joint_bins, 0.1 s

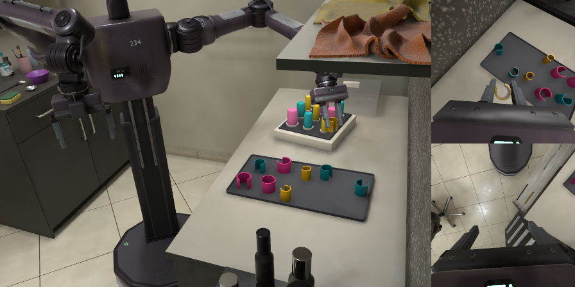R joints 136 17 -128 82 -75 45 146, 539 -133 328, 0 0 -100, 0 100 0, 110. L joints 68 107 -81 93 -44 16 -104, 433 611 164, 57 -6 -82, -12 -99 -1, 31. Torso joints 768. Base. Camera 1476 4 780, -85 17 -49, 24 97 -9

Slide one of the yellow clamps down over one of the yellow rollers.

128 128 128 128 128 128 128 255 129 139 122 130 131 135 122 67 128 128 128 128
